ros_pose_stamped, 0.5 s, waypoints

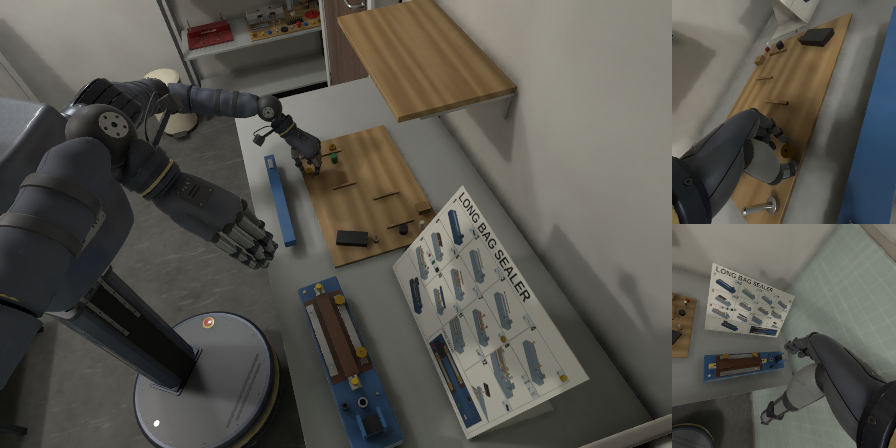R 440 29 439, 0 0 -100, 100 0 0, 96, tips 15 -12 123, 21 106 124, 4 106 125, -13 107 122, -28 104 102. L 312 554 26, 0 0 -100, -99 13 0, 20, tips 15 -22 125, 15 -71 125, 6 -44 75, -10 -41 66, -21 -39 60. Camera 728 -245 931, -24 55 -80, 95 30 -8
right_pose: {position: {x: 0.4399, y: 0.0292, z: 0.4386}, orientation: {x: -0.707, y: -0.707, z: 0.000, w: 0.000}}
right_gripper: {position: 0.0960}
right_thumb: {thumb_x: 0.0149, thumb_y: -0.0120, thumb_z: 0.1231}
right_index: {index_x: 0.0211, index_y: 0.1056, index_z: 0.1242}
right_middle: {middle_x: 0.0039, middle_y: 0.1063, middle_z: 0.1253}
right_ring: {ring_x: -0.0125, ring_y: 0.1067, ring_z: 0.1216}
right_little: {little_x: -0.0281, little_y: 0.1044, little_z: 0.1022}
left_pose: {position: {x: 0.3123, y: 0.5544, z: 0.0260}, orientation: {x: -0.661, y: 0.750, z: 0.001, w: 0.000}}
left_gripper: {position: 0.0200}
left_thumb: {thumb_x: 0.0150, thumb_y: -0.0222, thumb_z: 0.1245}
left_index: {index_x: 0.0153, index_y: -0.0707, index_z: 0.1253}
left_middle: {middle_x: 0.0063, middle_y: -0.0435, middle_z: 0.0746}
left_ring: {ring_x: -0.0098, ring_y: -0.0406, ring_z: 0.0662}
left_little: {little_x: -0.0207, little_y: -0.0390, little_z: 0.0596}

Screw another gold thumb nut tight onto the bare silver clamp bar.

right_pose: {position: {x: 0.4401, y: 0.0291, z: 0.4386}, orientation: {x: -0.707, y: -0.707, z: 0.000, w: 0.000}}
left_pose: {position: {x: 0.3124, y: 0.5544, z: 0.0261}, orientation: {x: -0.661, y: 0.750, z: 0.001, w: 0.000}}
left_gripper: {position: 0.0047}
left_thumb: {thumb_x: 0.0152, thumb_y: -0.0327, thumb_z: 0.1246}
left_index: {index_x: 0.0154, index_y: -0.0605, index_z: 0.1255}
left_middle: {middle_x: 0.0062, middle_y: -0.0437, middle_z: 0.0741}
left_ring: {ring_x: -0.0099, ring_y: -0.0408, ring_z: 0.0662}
left_little: {little_x: -0.0212, little_y: -0.0390, little_z: 0.0596}
